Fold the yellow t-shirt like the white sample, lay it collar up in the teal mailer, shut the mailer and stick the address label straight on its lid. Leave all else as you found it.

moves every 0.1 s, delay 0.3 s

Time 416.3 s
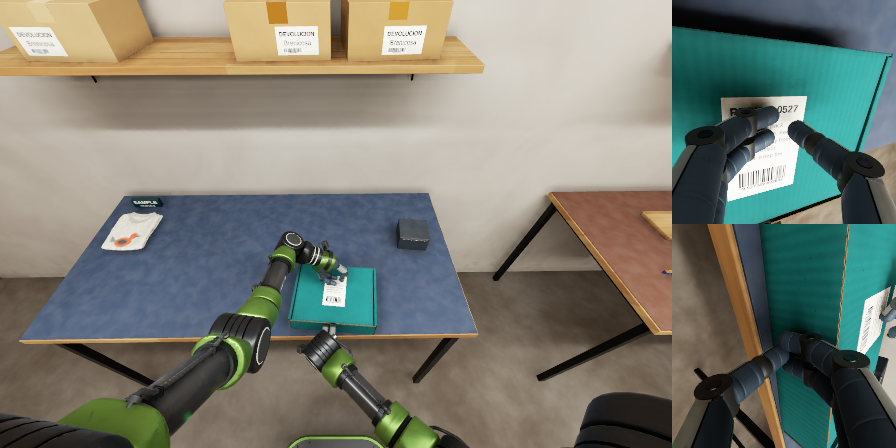C548 R494731335506567574501426567000t500496645i512504647m488505646e551661247 L499716378537593502593463493013t500513646i512486648m488481650e452642297 E500548

L464477492508501506500m500503499
L462480493508501506500
L460483493508500506500t500501500i500499500m500503500
L459485493508500507500
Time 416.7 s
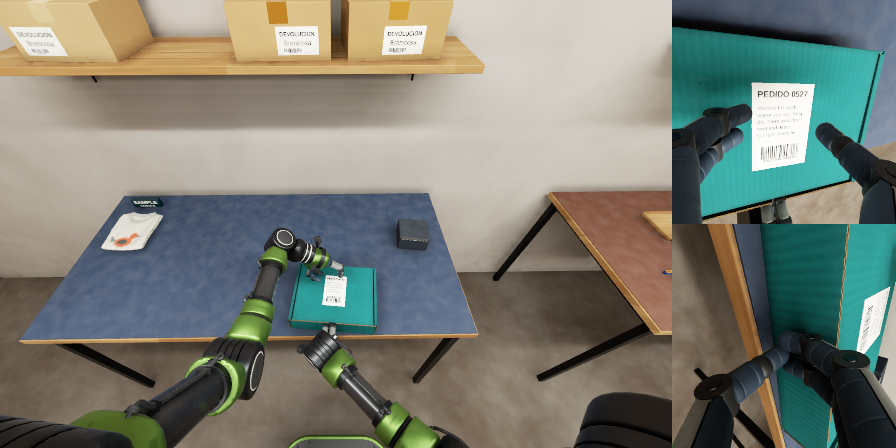C548 R494731335506567574501426567000t500496645i512504647m488505646e551661247 L489705376531594512595470489060t500538646i512463647m488459647e449650285 E500548

L459487492508500508500
L459489491509500510500
L459491491509500511500
L458492491509500511500
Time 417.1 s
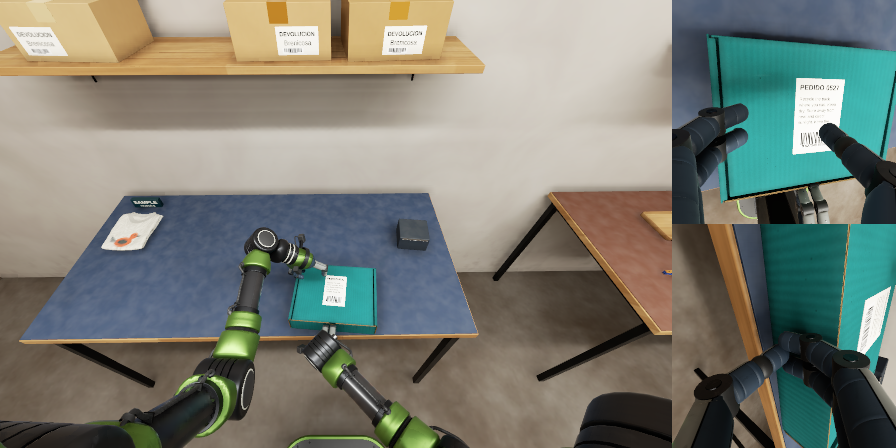C548 R494731335506567574501426567000t500496645i512504647m488505646e551661247 L476700373524595520597478487060t500539646i512462647m488462647e446653279 E500548

L457493492508500510500
L458494492508500509500
L460496492507500508500
L463497493507500508500
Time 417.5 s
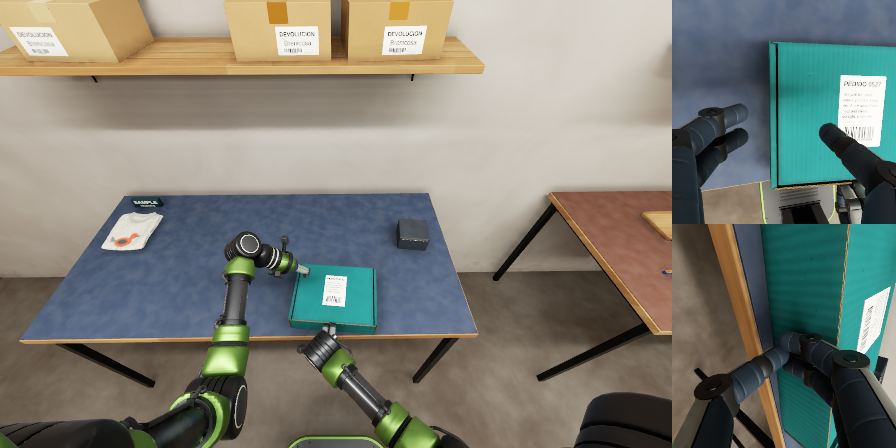C548 R494731335506567574501426567000t500496645i512504647m488505646e551661247 L461697371512594530599492485060t500539646i512462647m488462647e443656272 E500548

L470498494505500506500
L477498495504500505500
L487498496
L495499498
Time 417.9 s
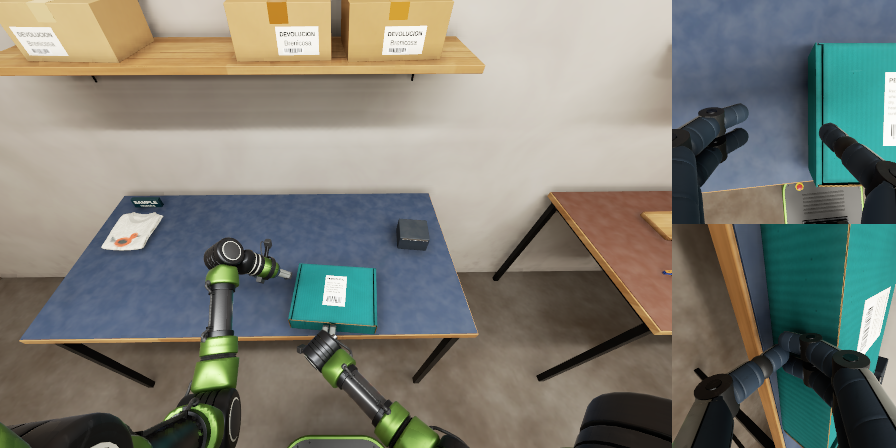C548 R494731335506567574501426567000t500496645i512504647m488505646e551661247 L447696368503592539599503485060t500539646i512462647m488462647e442658266 E500548

L499499499
hold
hold
hold
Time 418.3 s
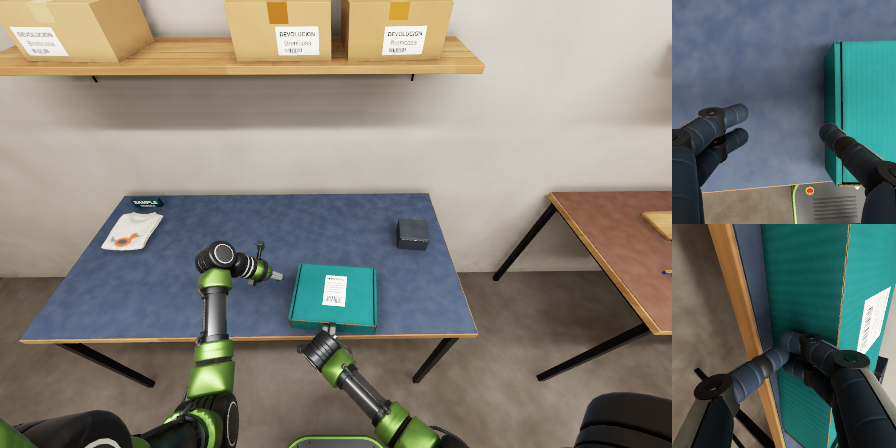C548 R494731335506567574501426567000t500496645i512504647m488505646e551661247 L442696367500591541599507485060t500539646i512462647m488462647e441658264 E500548

hold
R500500501
R500500504
R500499507
R500499509
R499499510
R499499511
